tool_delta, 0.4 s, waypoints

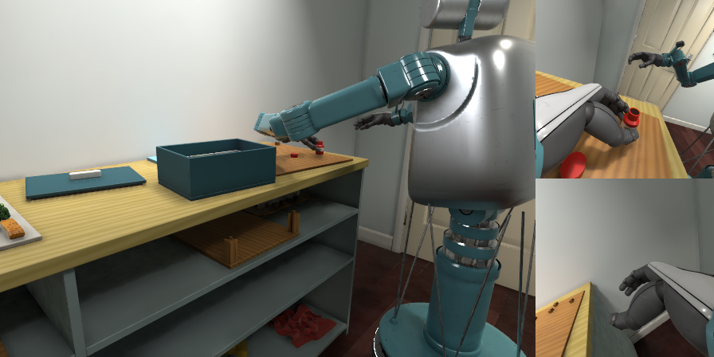R 398 166 1462, -89 43 -11, -12 0 99, 47, tips 15 16 124, 24 78 125, 7 78 125. L 193 225 1250, 81 52 -27, -31 1 -95, 27, tips 15 -26 124, 24 -68 126, 7 -68 126. Base. Camera 1068, 1 27 96, 100 -2 0

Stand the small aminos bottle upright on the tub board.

R500500500500500500501t500500500i500500500m500500500 L490500507500498501497t500498500i500502499m500502499 B500500500
